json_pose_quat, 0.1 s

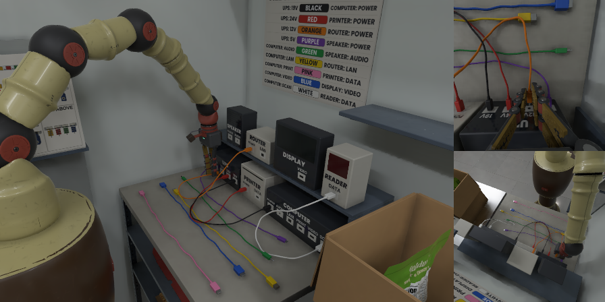R 689 292 52, 6 -1 -100, 0 100 -1, 11. Base. Camera 85 -756 660, 50 77 -40, 84 -54 0
{"arm": {"position": [0.689, 0.292, 0.052], "rotation": [0.031, 0.000, 1.000, -0.003], "gripper": 0.011}, "base": [0.000, 0.000, 0.000]}

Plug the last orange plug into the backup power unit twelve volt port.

{"arm": {"position": [0.691, 0.293, 0.053], "rotation": [0.032, 0.001, 0.999, -0.003], "gripper": 0.000}}
